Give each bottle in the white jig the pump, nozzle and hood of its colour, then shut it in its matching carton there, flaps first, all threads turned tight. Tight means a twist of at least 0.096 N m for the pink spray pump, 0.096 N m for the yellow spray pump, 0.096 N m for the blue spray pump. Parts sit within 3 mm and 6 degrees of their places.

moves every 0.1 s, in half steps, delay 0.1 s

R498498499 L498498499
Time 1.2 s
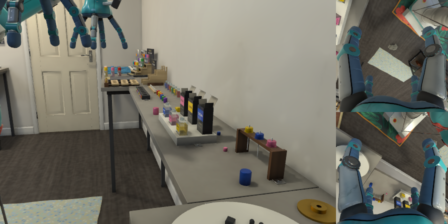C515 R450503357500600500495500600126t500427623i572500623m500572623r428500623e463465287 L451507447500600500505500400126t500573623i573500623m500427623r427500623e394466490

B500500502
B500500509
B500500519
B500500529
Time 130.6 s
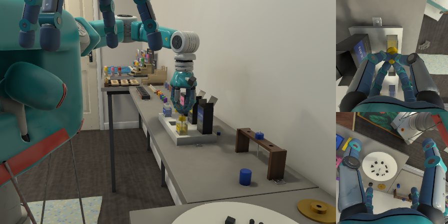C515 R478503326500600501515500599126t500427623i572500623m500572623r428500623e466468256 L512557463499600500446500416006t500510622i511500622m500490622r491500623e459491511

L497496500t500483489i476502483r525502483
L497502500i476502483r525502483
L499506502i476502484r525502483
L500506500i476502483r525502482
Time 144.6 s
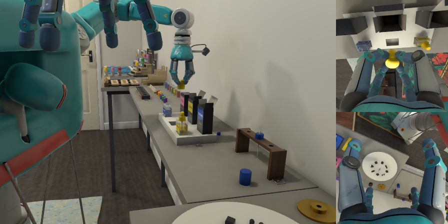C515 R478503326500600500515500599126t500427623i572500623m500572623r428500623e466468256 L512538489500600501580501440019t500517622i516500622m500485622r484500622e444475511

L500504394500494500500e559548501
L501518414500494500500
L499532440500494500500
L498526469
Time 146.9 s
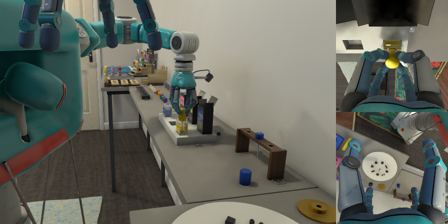C515 R478503325500600501515499599126t500427623i572500623m500572623r428500623e466468256 L512558463500600500584500445019t500517622i516500622m500485622r484500622e459492511

L499506502
L498510499
L498510499i458501459r543501459
L499512502
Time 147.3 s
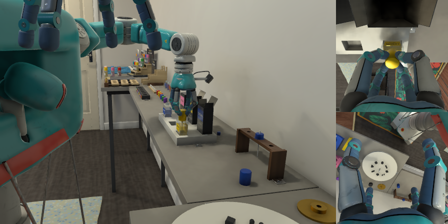C515 R478503325500600501515499599126t500427623i572500623m500572623r428500623e466468256 L512559463500600500584500445019t500516622i516500622m500484622r484500622e459493511

L499516502499498502500
L500520500
L499524502
L499528502
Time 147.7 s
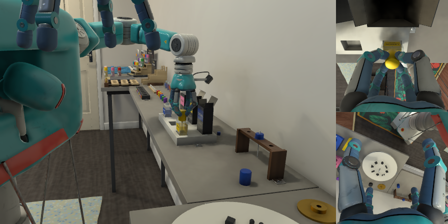C515 R477503325500600501515499599126t500427623i572500623m500572623r428500623e466468256 L512560463501600500584500446019t500516621i516500622m500484622r484500622e459493511

L499530502
L499530502
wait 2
L499510502
L499488502
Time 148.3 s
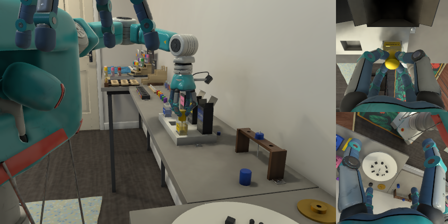C515 R477503325500600501515499599126t500427623i572500623m500572623r428500623e466468256 L512560463501600500584499446019t500516621i516500622m500485622r484500622e459493511

L500458500
L498426499
L496402499
L498394506
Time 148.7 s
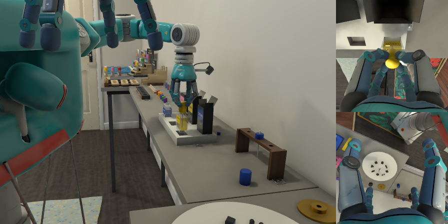C515 R478503325500600501515499599126t500427623i572500623m500572623r428500623e466468256 L512550463500600500584500446019t500517621i516500622m500485622r484500622e458490511

L510398524
L517410545
L527432569498502499500
L535452585
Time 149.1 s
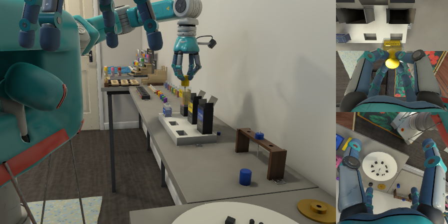C515 R478503325500600501515499599126t500427623i572500623m500572623r428500623e466468256 L515530470500600500584500446019t500517621i516500622m500485622r484500622e456484511

L538466594
L540472591
L532494575500500500500
L523516554
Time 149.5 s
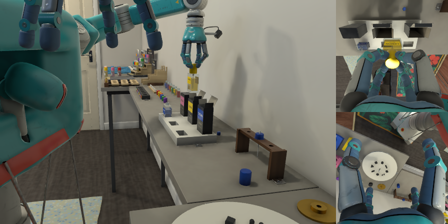C515 R478503326500600501515499599126t500427623i572500623m500572623r428500623e466468256 L523523490500600500584500446019t500517621i516500622m500485622r484500622e455483511

L511516530
hold
L498498499
hold
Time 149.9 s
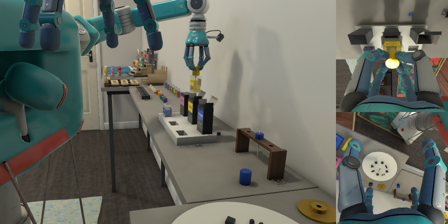C515 R478503326500600501515500599126t500427623i572500623m500572623r428500623e466468256 L525526495500600500584500446019t500517621i516500622m500485622r484500622e456484511

hold
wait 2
L497496498
hold
L498496499
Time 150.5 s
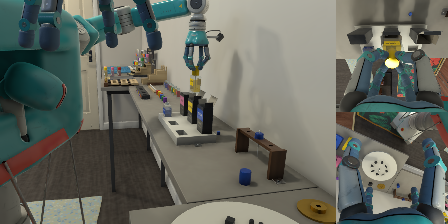C515 R478503326500600501515500599126t500427623i572500623m500572623r428500623e466468256 L525526495500600500584500446019t500517621i516500622m500485622r484500622e456484511

hold
hold
L499508502500498500500
L499520504
L499522504
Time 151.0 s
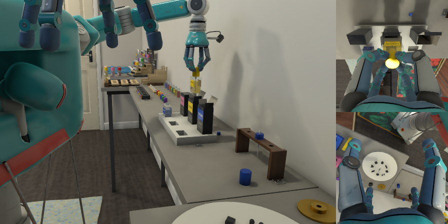C515 R478503326500600501515500599126t500427623i572500623m500572623r428500623e466468256 L525528495500600500585500447019t500517621i516500622m500485622r484500622e456484511

L499518502
L497516500
L499514502
L500506500
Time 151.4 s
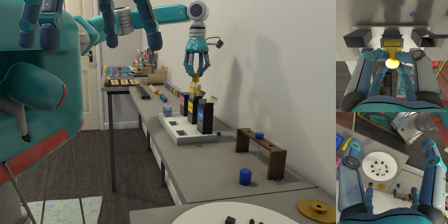C515 R478503326500600501515500599126t500427623i572500623m500572623r428500623e466468256 L525532495500600500585500447019t500517621i516500622m500485622r484500622e455485511

hold
hold
hold
L497520500t500473482i461500467m500537469r539500467
L497544500t500478486i466500475m500532476r534500475
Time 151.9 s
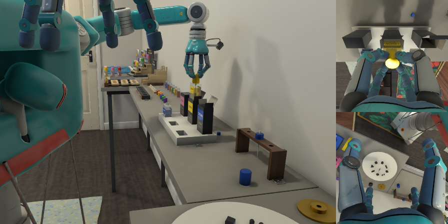C515 R478503326500600501515500599126t500427623i572500623m500572623r428500623e466468256 L525533495500600500585500447019t500517621i516500622m500485622r484500622e455485511

L498562499t500480489i470500480m500528481r530500480
L500568497t500483491i473500483m500525484r527500483
L498564499t500484492i475500485m500522487r524500485
L498548499t500489495i482500491m500516492r518500491
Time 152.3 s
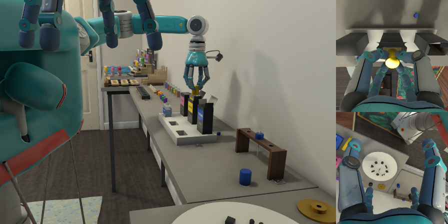C515 R478503326500600501515500599126t500427623i572500623m500572623r428500623e466468256 L525546495500600500584500446020t500517622i516500623m500485622r483500623e455488512

L497524500t500496498i493500497m500506497r507500497
L498506499t500501500i501500500m500499500r499500500
Lt500502500i502500500m500499500r498500500
Lt500503500i502500500m500498500r497500500
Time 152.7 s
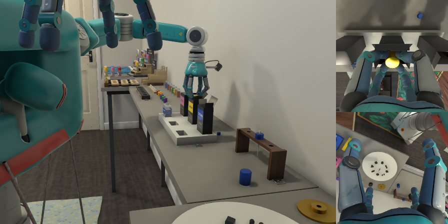C515 R478503325500600501515499599126t500427623i572500623m500572623r428500623e466468256 L525552495500600500584500446023t500519623i518500623m500483623r482500623e455490512

Lt500504500i503500500m500497500r497500500
Lt500506500i507500500m500493500r494500500
Lt500507501m500492500r494500500
Lt500506501m500493500r494500500
